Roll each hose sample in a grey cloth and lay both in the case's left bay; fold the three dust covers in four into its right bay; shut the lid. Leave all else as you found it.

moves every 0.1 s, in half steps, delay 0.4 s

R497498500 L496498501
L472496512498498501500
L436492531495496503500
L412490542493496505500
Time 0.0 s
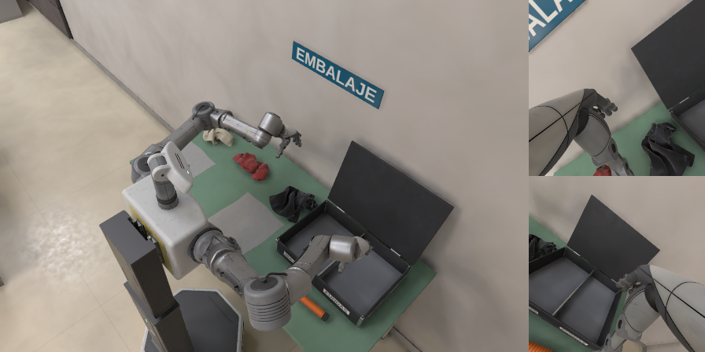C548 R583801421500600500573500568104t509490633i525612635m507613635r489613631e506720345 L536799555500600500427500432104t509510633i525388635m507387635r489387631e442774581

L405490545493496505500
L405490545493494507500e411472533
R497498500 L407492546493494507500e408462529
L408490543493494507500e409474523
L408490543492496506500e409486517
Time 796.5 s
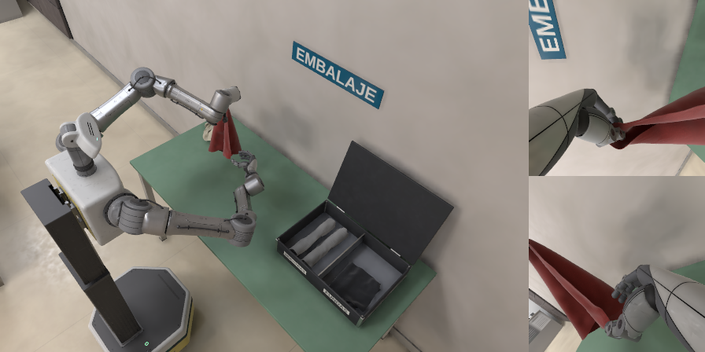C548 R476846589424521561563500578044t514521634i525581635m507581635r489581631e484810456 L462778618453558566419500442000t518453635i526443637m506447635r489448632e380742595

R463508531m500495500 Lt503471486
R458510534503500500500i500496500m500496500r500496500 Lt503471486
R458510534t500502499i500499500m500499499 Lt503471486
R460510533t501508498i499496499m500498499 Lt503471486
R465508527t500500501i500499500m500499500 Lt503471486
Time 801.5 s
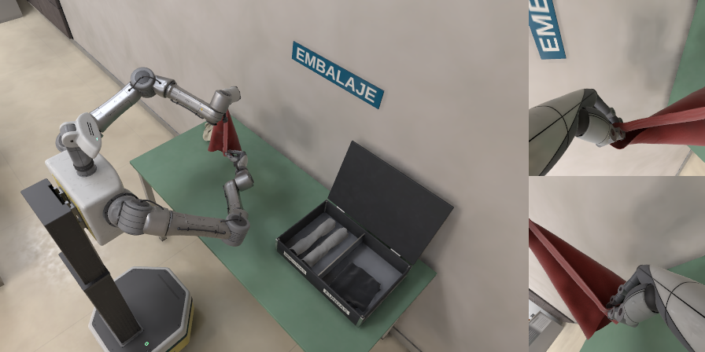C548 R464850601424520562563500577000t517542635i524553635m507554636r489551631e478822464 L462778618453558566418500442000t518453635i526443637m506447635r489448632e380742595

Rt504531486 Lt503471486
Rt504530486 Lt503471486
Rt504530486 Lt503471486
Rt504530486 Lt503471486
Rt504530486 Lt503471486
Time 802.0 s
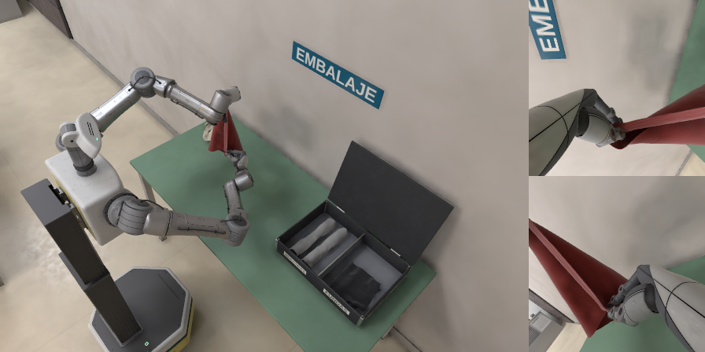C548 R464850601424520562563500577000t517543635i525553635m507554636r489551631e478822464 L462778619453558566419500442000t518453635i526443637m506447635r489448632e380742595

Rt504530486 Lt503471486
Rt504530486 Lt503471486
Rt504530486 Lt503471486
Rt504530486 Lt503471486
Rt504530486 Lt503471486
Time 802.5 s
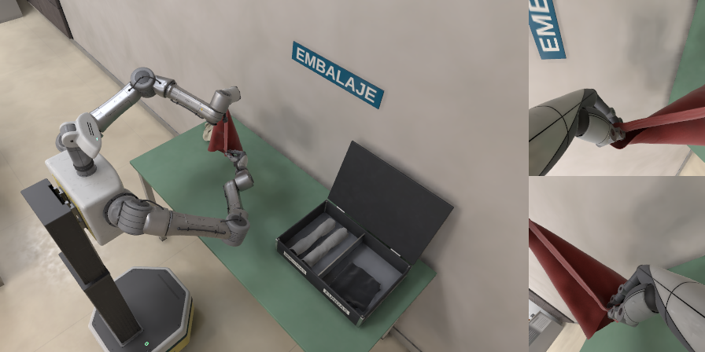C548 R464850601424520562563500577000t517543635i525553635m507554636r489551631e478822464 L462778619453558566419500442000t518453635i526443637m506447635r489448632e380742595

Rt504530486 Lt503471486
Rt504530486 Lt503471486
Rt504530486 Lt503471486
Rt504530486 Lt503471486
Rt504530486 Lt503471486
Rt504530486 Lt503471486
Rt504530486 Lt503471486
Rt504530486 Lt503471486
R499496498499500498500t504530486 L496498501t503471486
R510486490494500492500t504530486 L493502505497498495500t503471486
R519478482488502486500t504530486 L489506508491496491500t503471486
R522474479486502483500t504530486 L487506509489496491500t503471486
R522472479486502483500t504530486 L488508511489498491500t503471486
R525472480486502483500t504530486 L488508511489498491500t503471486
R525474480486502483500t504530486 L488508511489498491500t503471486
R523472481486502483500t504530486 L488508511489498491500t503471486
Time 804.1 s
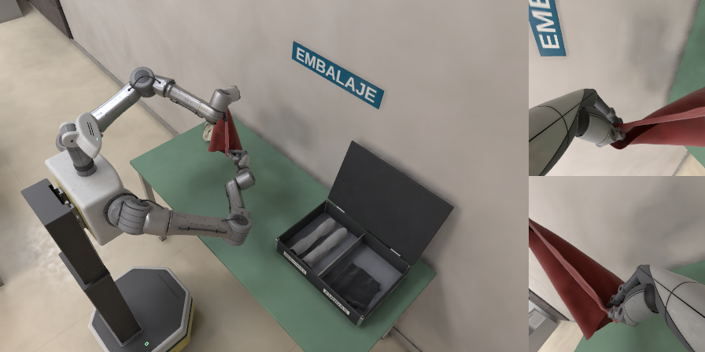C548 R468848598427529561564500577000t517543635i525553635m507554636r489551631e481815461 L462779620454562563420501441000t518453635i526443637m506447635r489448632e378742598

R523474481483502483500t504530486 L488508511489496491500t503471486
R523474481483502483500t504530486 L488506511489496491500t503471486
R521474481486502483500t504530486 L488508511489498491500t503471486
R522474479486502483500t504530486 L486508512489498491500t503471486
R522474482486502483500t504530486 L488508511489498491500t503471486
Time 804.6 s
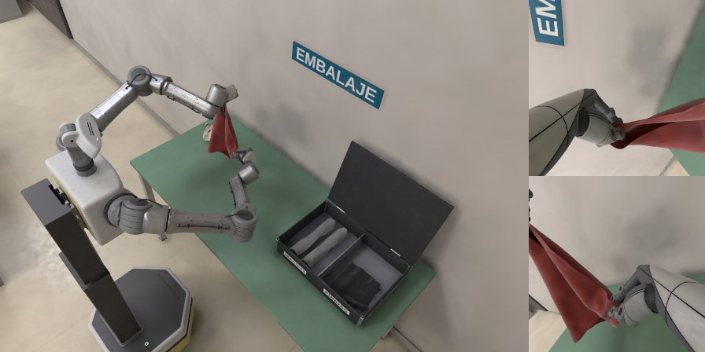C548 R476842593434548558566500575000t517543635i526553635m507554636r489551631e487799457 L460782622458572555421501439000t518453635i526443637m506447635r489448632e373744603

R522474482486502483500t504530486 L487506509489498491500t503471486
R522474482484502484500t504530486 L487508509489496491500t503471486e485508513
R516470488484502484500t504530486 L488510511489496491500t503471486e486506512
R513468494484502484500t504530486 L488508511489498491500t503471486
R508468497484500484500t504530486 L491508509487498489500t503471486
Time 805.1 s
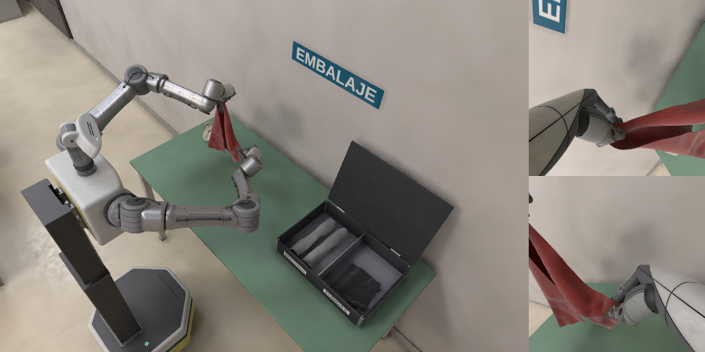C548 R484836587444565551568500573000t517543635i526553635m507554636r489551631e490781456 L458785625464581546422501437000t518453635i526443636m506447635r489448632e368747608

R508468497485500486500t504530486 L493512507487498489500t503471486
R509466496485502486500t504530486 L493514507489498491500t503471486
R509468496484502484500t504530487 L493510507490498490500t503471486
R509468496484502484500t504529487e484440529 L493510507489498488500t503471486
R509468496484502484500t503529487 L493512507487500489500t503471486
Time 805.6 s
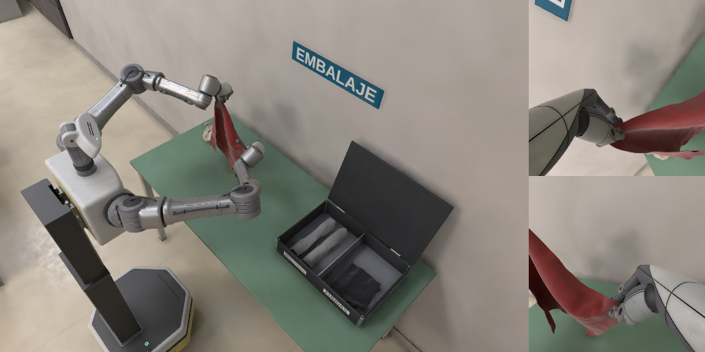C548 R489829584456579542569500572000t517543635i526553635m507554636r489551631e489763459 L456789627470589535424500435000t518453635i526443636m506447635r489448632e363749612

R509466496486502483500t503529487 L492512506489500491500t503471486
R509468496486502483500t503529487 L492514506490498490500t503471486
R509468496485500486500t503529487 L495512506489498488500t503471486
R509468496485500486500t503529487 L495512506487498489500t503471486
R509468496484502484500t503529487 L493512507489498491500t503471486
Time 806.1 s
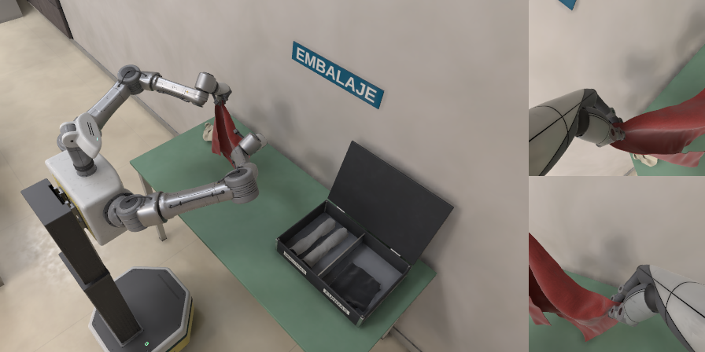C548 R494821583468590531570501571000t517544635i526553636m507554636r489551631e485748463 L455793629478594525425500434000t518453635i526443636m506447635r489448632e358753616

R509468496484502484500t503529487 L495512506490500490500t503471486
R511468495485502486500t503529487 L495512506489498488500t503471486
R511470495485502486500t503529487e481470528 L495512506487498489500t503471486
R509470496484502484500t503529487 L493512505489498491500t503471486
R510468497486502483500t503529487 L493512505489498491500t503471486
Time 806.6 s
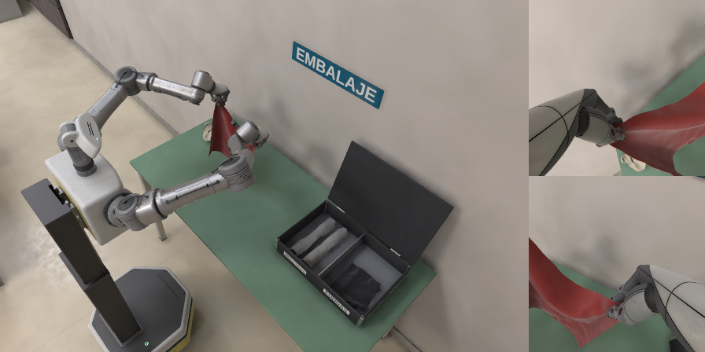C548 R498813581482597518571500570000t517544635i526553636m507554636r489551631e481738468 L455797630487598515426501433000t518453635i526444636m506447635r489448632e353757620

R510468497487502485500t503529487 L493514507487500489500t503471486
R509472496486502488500t503529487 L495510506490500490500t503471486
R505482497491502491500t503529487 L496506501t503471486
Rt503529487 Lt503471486
Rt503529487 Lt503471486
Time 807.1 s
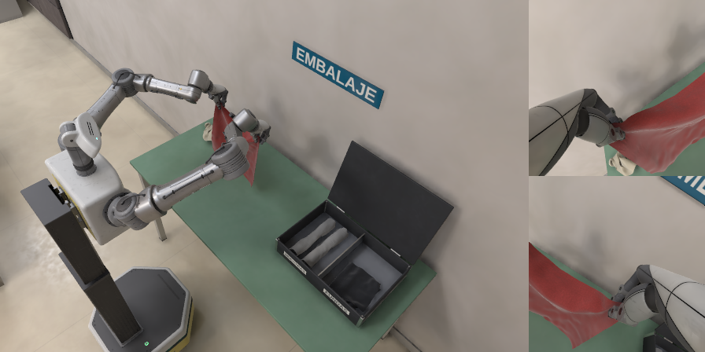C548 R502805580495600505573500569000t517544635i526554636m507554636r489551631e476730473 L454801632496600504427500432000t518453635i526444636m506447635r489448632e347762623

Rt503529487 Lt503471486
Rt503529487 Lt503471486
Rt503529487 Lt503471486
Rt503529487 L497498500t503471486
R498498497t503529487 Lt503471486
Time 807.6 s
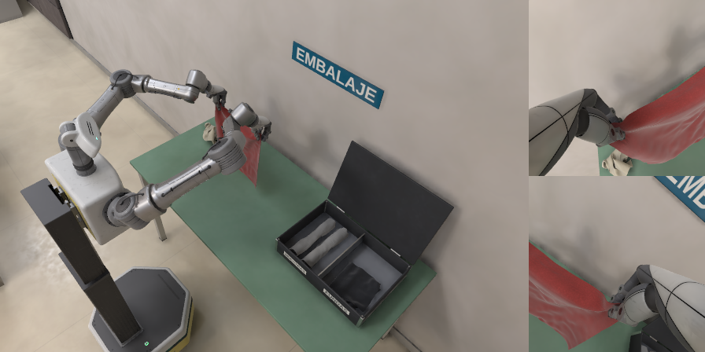C548 R504802580500600500573500568000t517544635i526554636m507554636r489551631e474729475 L454803632500600501427500432000t518453635i526444636m506447635r489448632e346763623

Rt503529487 Lt503471486
Rt503529487 Lt503471486
Rt503529487 Lt503471486
Rt503529487 Lt503471486
Rt503529487 Lt503471486
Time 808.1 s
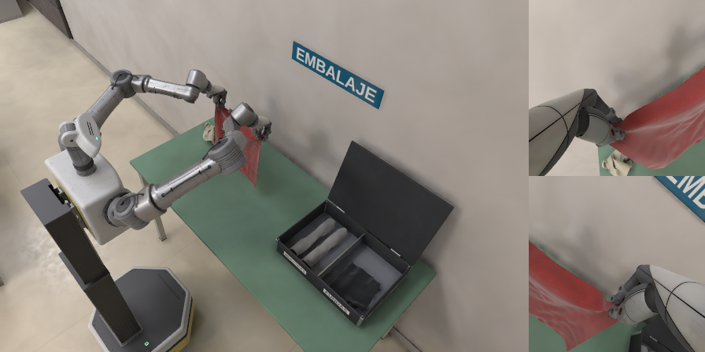C548 R503802580500600500573500568000t517544635i526554636m507554636r489551631e474729474 L454803633500600501427500432000t518453635i526444636m506447635r489448632e346763623

Rt503529487 Lt503471486
Rt503529487 Lt503471486
Rt503529487 Lt503471486
Rt503529487 Lt503471486
Rt503529487 Lt503471486
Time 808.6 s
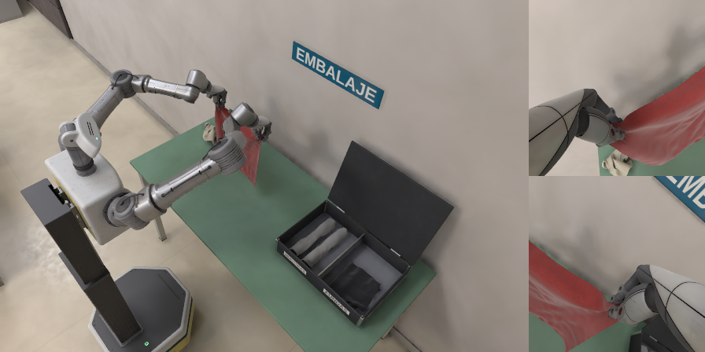C548 R503802579500600500573500568000t517544635i526554636m507554636r489551631e474729474 L454803633500600501427500432000t518453635i526444636m506447635r489448632e346763623

Rt503529487 Lt503471486
Rt503529487 Lt503471486
Rt503529487 Lt503471486
Rt503529487 Lt503471486
Rt503529487 Lt503471486
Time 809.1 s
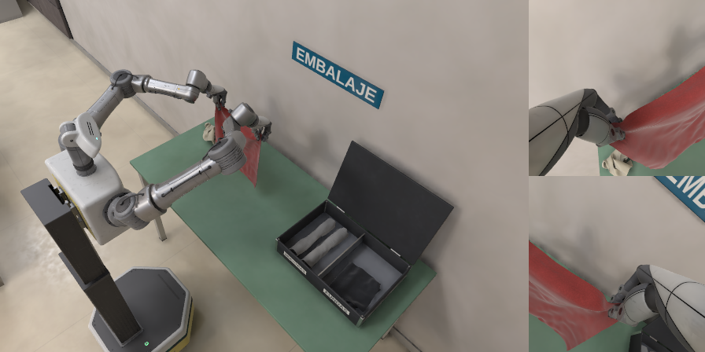C548 R504802579500600500573500568000t517544635i526554636m507554636r489551631e474729474 L454803633500600501427500432000t518453635i526444636m506447635r489448632e346763623

Rt503529487 Lt503471486
Rt503529487 Lt503471486
R500508497t503529487 L498506501499500498500t503471486
R503520498500498500500t503529487 L500520503t503471486
R506528498t503529487 L499528506t503471486
R508530497t503529487 L499528506t503471486e504512499
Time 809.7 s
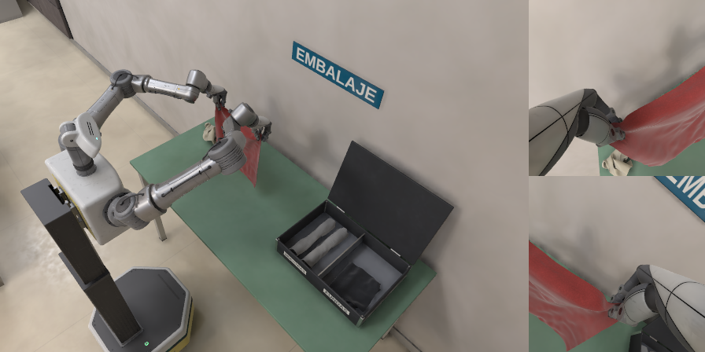C548 R503802579500600500573500568000t517544635i526554636m507554636r489551631e474729474 L454803633500600501427500432000t518453635i526444636m506447635r489448632e346763623

R497530490t503529487e505514504 L489528495499500498500t503471486
R481530479503500498500t503529487e507508493 L477528482500500497500t503471486
R468528471t503529487 L469530473502500496500t503471486
R468532469503500498500t503529487 L466532470502500496500t503471486
R471532469503500498500t503529487 L470532472502500496500t503471486
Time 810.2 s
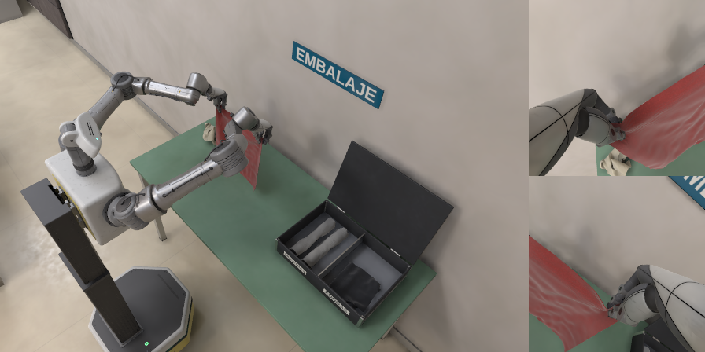C548 R505809579500600500573500569000t517544635i526554636m507554636r489551631e476732475 L454809634500600500427500432000t518453635i526444636m506447635r489448632e344766624

R470534472502500496500t503529487 L473534472503500498500t503471486
R472534474502500496500t503529487 L472534474503500498500t503471486
R470534472503500498500t503529487 L469534473502500496500t503471486
R469534470503500498500t503529487e511522487 L468534471502500496500t503471486
R469534470503500498500t503529487e510522490 L469534470503500498500t503471486
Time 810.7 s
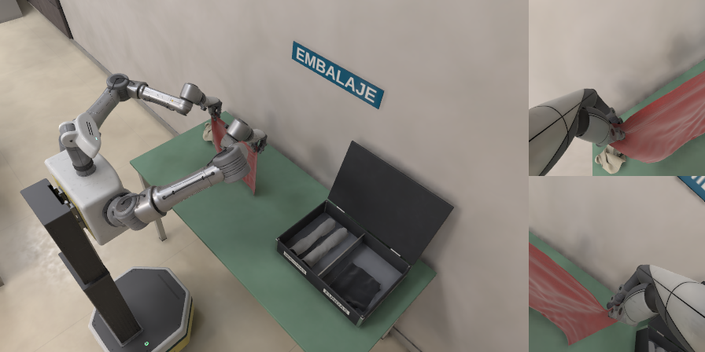C548 R498818572503600503573496568000t517544635i526554636m507554636r489551631e479736468 L447818627504600502427504432000t518453635i526444636m506447635r489448632e337772627

R469534470503500498500t503529487e511526492 L470534472503500498500t503471486
R469536470503500498500t503529487 L470534472t503471486
R472536471502500496500t503529487 L470534472502500496500t503471486
R470534472502500496500t503529487 L469534470t503471486
R468534471503500498500t503529487 L468534471503500498500t503471486
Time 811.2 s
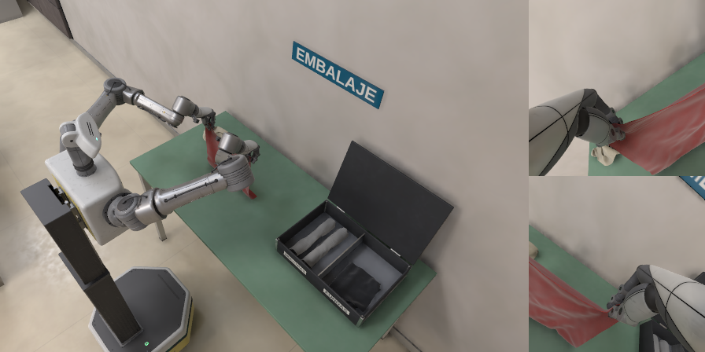C548 R490828565506600506573491568000t517544635i526554636m507554636r489551631e483742464 L439828620507600506427509432000t518453635i526444636m506447635r489448632e331779628

R469534470503500498500t503529487 L469534473503500498500t503471486e486524500
R472534471502500496500t503529487 L470536472502500496500t503471486e487524499
R470534472t503529487 L470534472502500496500t503471486
R468536471503500498500t503529487e507528503 L469534473503500498500t503471486
R470534472t503529487 L469534473503500498500t503471486
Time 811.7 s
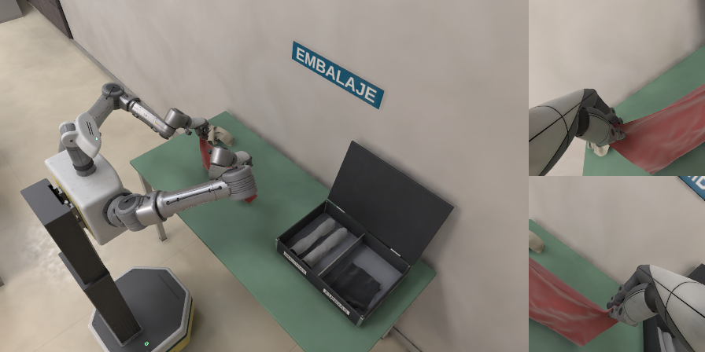C548 R482838558510599509573487567000t517544635i526554636m507554636r489551631e486750460 L431838612510599509428513432000t518453635i526444636m506447635r489448632e326786628

R470534472502498496500t503529487 L469536470503500498500t503471486
R469536470502498496500t503529487 L469536470502500496500t503471486
R468536469503500498500t503529487 L469536470502500496500t503471486
R466534470503500498500t503529487 L469536470503500498500t503471486
R469534470502500496500t503529487e503538508 L468534469503500498500t503471486e491530494
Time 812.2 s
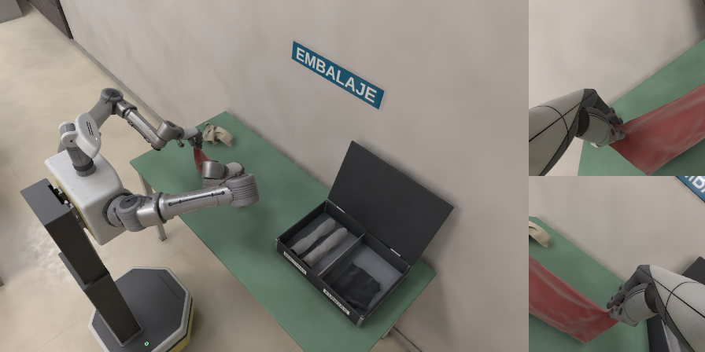C548 R474847550512599512572483567000t517544635i526554636m507554636r489551631e488758460 L424847605513598511428517433000t518453635i526444636m506447635r489448632e321795628

R469536470502500496500t503529487e503536510 L468534469503500498500t503471486e493530493
R469536470502500496500t503529487e501542509 L468536471502500496500t504471486e489532491
R469534470503500498500t503529487e501542504 L468536471502500496500t504471486
R469536470503500498500t503529487 L468536471503500498500t504471486
R468536471502500496500t503529487 L469534470503500498500t504471486
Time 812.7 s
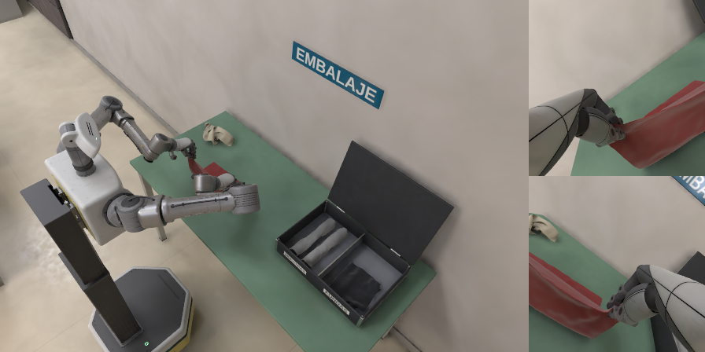C548 R466857543516598515571479567000t517544635i526553636m507554636r489551631e489769460 L415857597516598514429522433000t518453635i526444636m506447635r489448632e318805626

R469534470502500496500t503529487 L469532470t504471486
R469528470t503529487e498560484 L468528471t504471486
R468526469t503529487 L469526470t504471486
R468526469t503529487 L469524470t504471486
R468524471t503529487 L468526471t504471486e489522488
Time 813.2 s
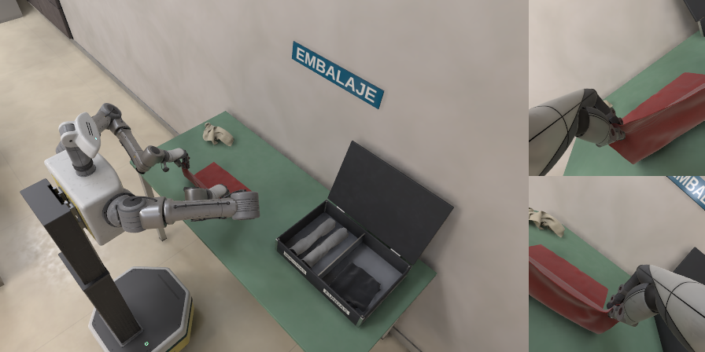C548 R458867535519597517570475566000t517544635i526553636m507554636r489551631e489782461 L407867589519597517429526434000t518453635i526444636m506447635r489448632e314815622

R470526472t503529487e493542493 L468526471t504471486e491522487
R478518479t503529487e494534487 L478518479t504471486e494516492
R490506490t503529487 Lt504471486
Rt503529487 Lt504471486
Rt503529487 Lt504471486
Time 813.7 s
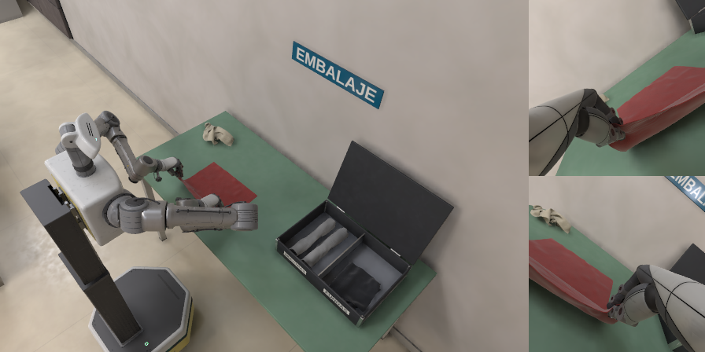C548 R450875527519597518570474566000t517544635i526553636m507554636r489551631e488796458 L399875582519597517429526434000t518453635i526444636m506447635r489448632e310822619

Rt503529487 Lt504471486
Rt503529487 Lt504471486
Rt503529487 Lt504471486
R500500497t503529487 Lt504471486
Rt503529487 Lt504471486
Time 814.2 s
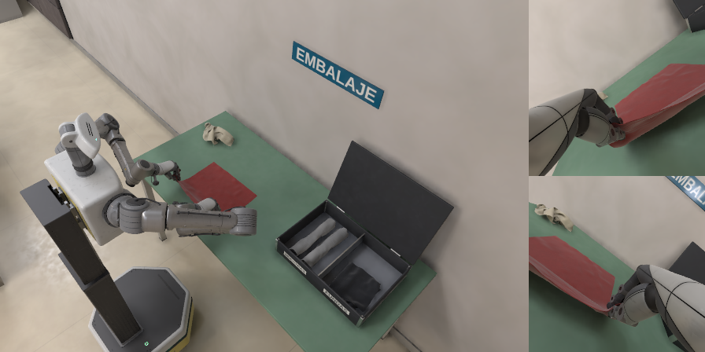C548 R448876525519597518570474566000t517544635i526553636m507554636r489551631e487798457 L397876580519597517429525434000t518453635i526444636m506447635r489448632e310823619

Rt503529487 Lt504471486
Rt503529487 Lt504471486
Rt503529487 Lt504471486
Rt503529487 Lt504471486
Rt503529487 Lt504471486
R505492504497500502500t503529487 L503492505498498501500t504471486
R516482516495498506500t503529487 L513480515495496506500t504471486
R525476524493496507500t503529487 L519470523491496509500t504471486
R528472526493496507500t503529487 L522466524491496509500t503471486
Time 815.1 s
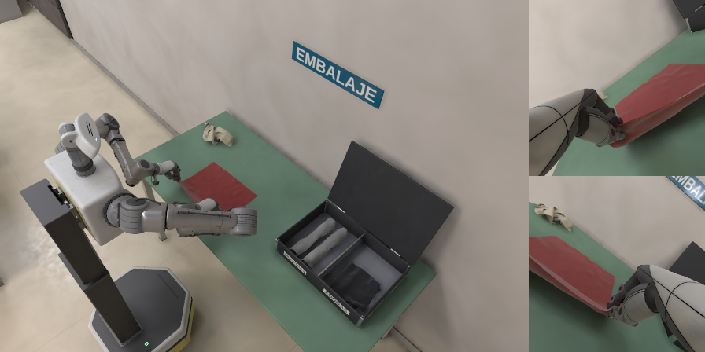C548 R448877525519597518570474566000t517544635i526553636m507554636r489551631e487798457 L397876580519597517429525434000t518453635i526444636m506447635r489448632e310823619

R527472525493496507500t503529487e507440500 L522466524491494509500t503471486
R527472525493496507500t503529487 L522466524491494511500t503471486
R526472526491496509500t503529487 L523470525493496510500t503471486e523456515
R526472526491496509500t503529487 L526478530491498509500t503471486
R528476529491498509500t503529487 L530486535491498509500t503471486
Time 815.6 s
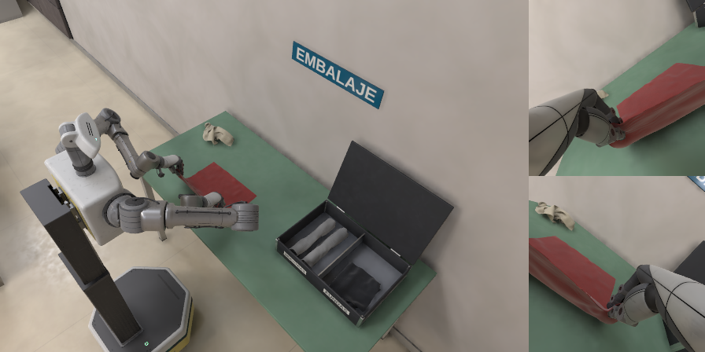C548 R454871531512599512570483570000t517544635i526554636m507554636r489551631e489786456 L402870585511599510431515429000t518453635i526443636m506447635r489448632e314816622

R534484535493500507500t503529487 L533490536493498507500t503471486
R537490538493500507500t503529487e498464518 L534492537493500507500t503471486
R538492537491500509500t503529487 L534492537492500506500t503471486
R537492538490500507500t503529487 L531496537492500506500t503471486
R538490539490500507500t503529487 L529502534493500505500t503471486e520480503
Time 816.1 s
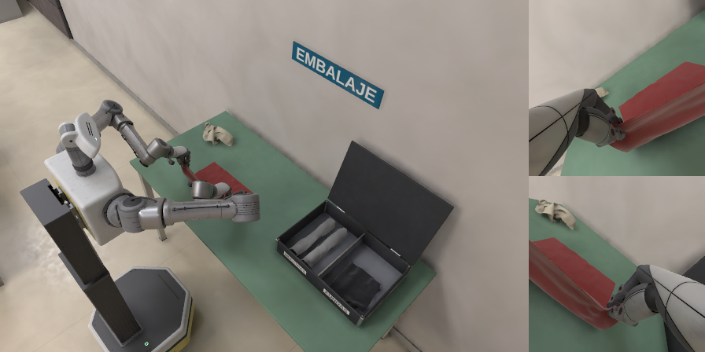C548 R462865540504600504569494572000t517544635i526554636m507554636r489551631e490774457 L410865594502600502432503427000t518453635i526443637m506447635r489448632e319806625

R535496536493500507500t503529487 L526508530495500506500t503471486
R532508531495500506500t503529487 L527514528496500505500t503471486
R530518528495500503500t503529487e494502533 L527518528495500503500t503471486
R527520528495500503500t503529487e494502536 L524520527495500503500t503471486
R527520528493500505500t503529487 L524520527495500503500t503471486
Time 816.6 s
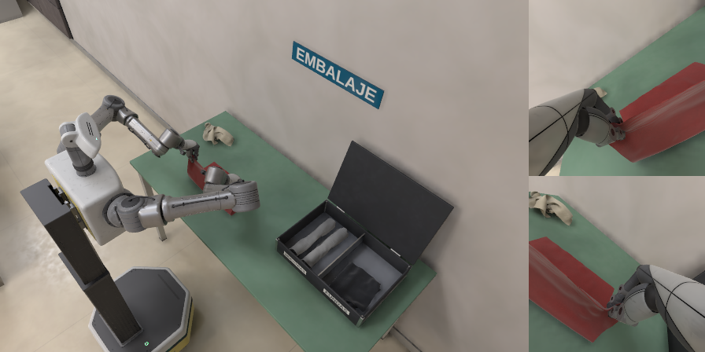C548 R471864550496600496569506572000t517544635i526554636m507554636r489551631e488766464 L418865603495600495432493427000t518452635i526443637m506447635r489448632e323800626

R527520528495500506500t503529487 L524520527496500505500t503471486
R527520528496500505500t503529487 L524522527496500505500t503471486
R528520526495500503500t503529487 L523524525495500503500t503471486
R527524525495500503500t503529487 L522526524495500503500t503471486
R525530524495500503500t503529487e487514544 L519532523496500505500t503471486
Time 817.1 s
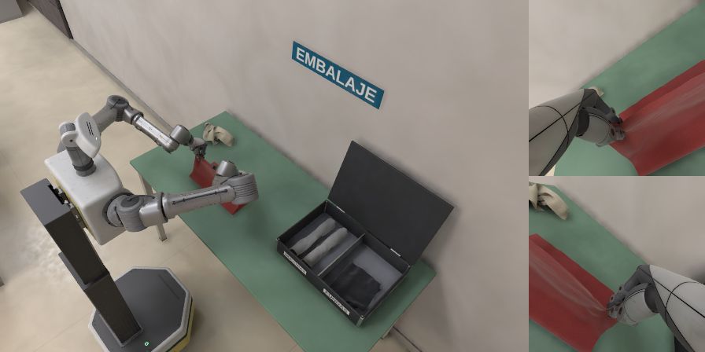C548 R479870558490599490568514572000t517544635i526554636m507554636r489551631e487766472 L426870611490599489432486428000t518452634i526443637m506447635r489448632e329801625

R522538521495500503500t503529487 L521536522496500505500t503471486
R522538521495500503500t503529487 L521536522497500502500t503471486
R522536521495500503500t503529487 L519534521497500502500t503471486
R521538519495500503500t503529487 L517536520496500505500t503471486e534512486
R519536516495500503500t503529487 L514534517t503471486e530510486
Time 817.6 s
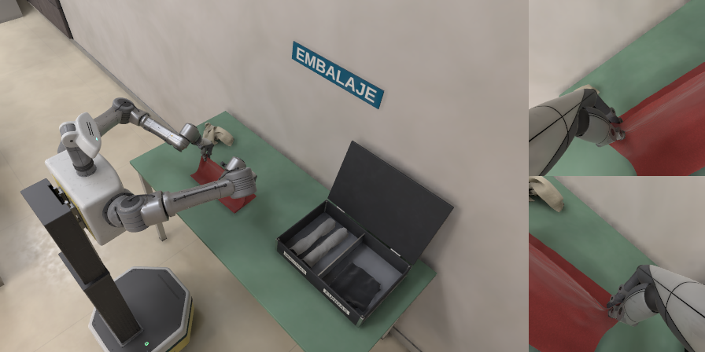C548 R486878565485598485567521571000t517544635i526554636m507554636r489551631e484770482 L432879617485598484433478429000t518452634i526443637m506447635r489448632e336804623

R514532512498500501500t503529487 L511530512t503471486
R509528509t503529487 L507530510t503471486
R506528505t503529487 L505530507t503471486
R505522504t503529487 L503522505t503471486
Rt503529487 Lt503471486
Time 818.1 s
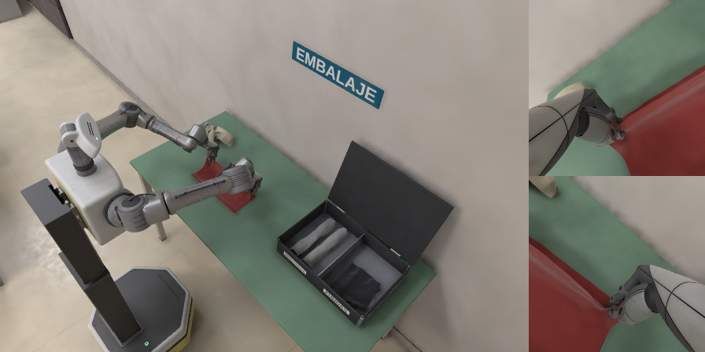C548 R492889571481596481566527570000t517544635i526554636m507554636r489551631e480778491 L437888622482597481434474429000t518452634i526443637m506447635r489448632e342807620

Rt503529487 Lt503471486
Rt503529487 Lt503471486
Rt503529487 Lt503471486
Rt503529487 Lt503471486
Rt503529487 Lt503471486
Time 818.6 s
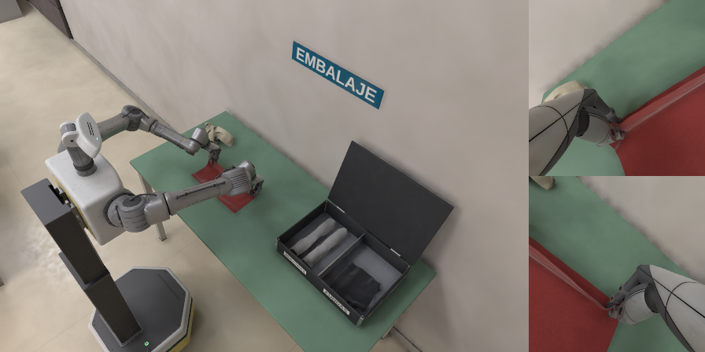C548 R493893572482596481566526570000t517544635i526554636m507554636r489551631e479782493 L439893624483597482434475429000t518452634i526443637m506447635r489448632e344810619

Rt503529487 Lt503471486
R500500497t503526488i495484493m499491495r500501500 L499500498t503474488i495519492m500507496r500499500
R502500499t501514493i497493496m499499497r500506500 L500502500t501488494i497510496m500500498r500494500
R500500500t499498499i499506500m500508499r500512501 L500502500t499505499i499497499m501491500r500488501
R500500500t499491500i500511500m500511500r500510500 L500502500498500501500t498512500i499492499m501488500r500490500
R500500500t499497501i499502499m500502500r500502500 L501502502t499504501i499502499m501498501r500499500
R501498502t499496501i500503499m500501500r500501500 Lt499505501i499500499m500499500r500500499
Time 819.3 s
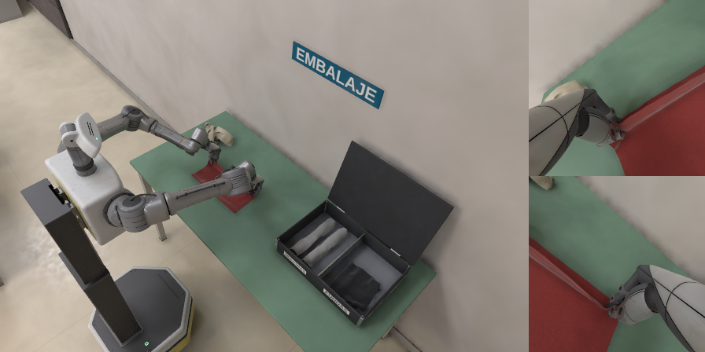C548 R493894572482597481566526570000t518545634i525555636m507555636r489553631e479783493 L439893624483597482434475429000t518452634i526442637m506446635r489447632e344810618

R502498503t499496500i500503500m500502500r500504500 L502498503t499503500i500498499m500499500r500497499
R502498503t499492500i500508500m500508500r500509500 L502496503t499507500i500492500m500493500r500492500
R501498502t498491500i500509501m500510501r500510500 L504496502t498510499i500489500m500490500r500490500
R501498502i500507500m500507500 L504498502t499508500i500492500m500492500r500492500
R503496505502500499500t500499500i500501500m500501500r500501500 L505498504502500499500t500501500i500499500m500499500r500499500
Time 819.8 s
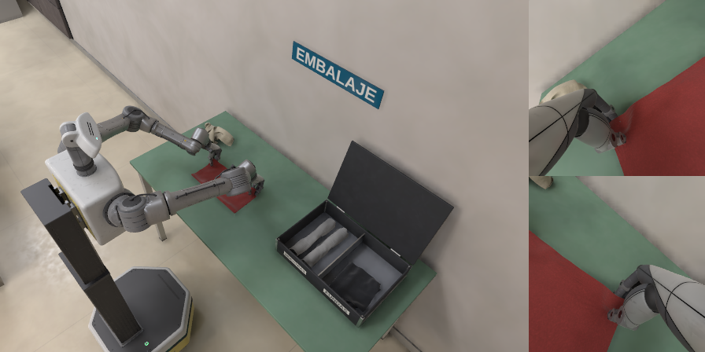C548 R494894573482596481566526570007t517539634i525562635m507562635r489562632e479783494 L439894625482597481434474430004t517460635i524440635m507439635r489439631e345811618

R507494507502500496500t500498500i500501500m500501500r500502500 L507494507503500498500t500501500i500499500m500499500r500499500
R510494510504500495500t500497500i500503500m500503500r500503500e492506516 L511492512503500498500t499503500i500497500m500497500r500497500
R511494512 L512492514502500496500
R512492514503500498500 L514492512504500495500
R512490514505500497500 L511492512505500497500
